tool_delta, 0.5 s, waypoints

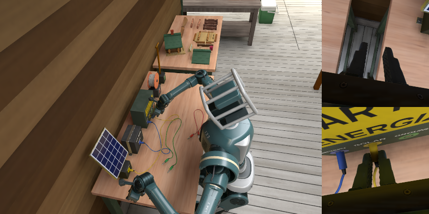R -172 1247 1206, -48 87 12, 25 0 97, 12. L -259 1114 538, -50 86 12, 25 1 97, 27. Base. Camera 1298, -6 69 72, 100 9 0

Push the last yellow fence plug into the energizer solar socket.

R496501498500501500515 L501500500 B500500500
